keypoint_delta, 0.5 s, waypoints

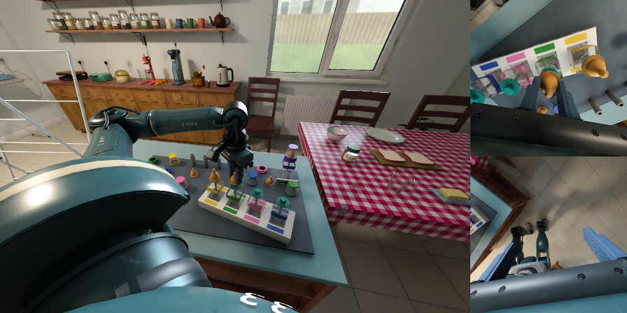R 453 56 -35, 0 100 0, 69 0 -72, 110. L 1 359 378, 0 100 1, -57 -1 82, 27. Base. Head 46 36. Camera 532, 0 59 81, 100 0 0

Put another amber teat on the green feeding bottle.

L501514503502500496497500503
